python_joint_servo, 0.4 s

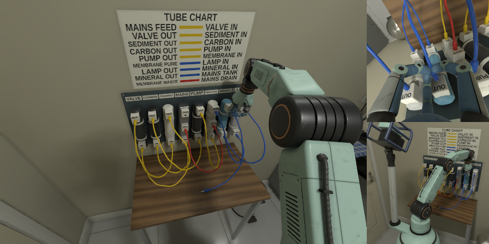R joints 16 32 55 7 75 -60, 615 -156 1155, 19 3 -98, 72 68 16, 1, tips 0 -1 133, 11 10 134, -9 3 132. Torso joints 281. Base. Head -8 36. Camera 58 197 1547, 80 -11 -59, -14 -99 0
arm.servo_j([0.287, 0.560, 0.967, 0.118, 1.314, -1.047])
arm.gripper.move(0.001)
arm.move_thumb(0.000, -0.001, 0.133)
arm.move_index(0.011, 0.010, 0.134)
arm.move_middle(-0.009, 0.003, 0.132)
torso.move(0.281)
base.move(0.000, 0.000, 0.000)
head.move(-0.142, 0.628)

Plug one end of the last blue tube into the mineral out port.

arm.servo_j([0.270, 0.680, 0.755, 0.110, 1.405, -1.018])
arm.gripper.move(0.027)
arm.move_thumb(0.000, 0.023, 0.108)
arm.move_index(-0.019, -0.011, 0.097)
arm.move_middle(0.019, -0.011, 0.100)
head.move(-0.140, 0.629)
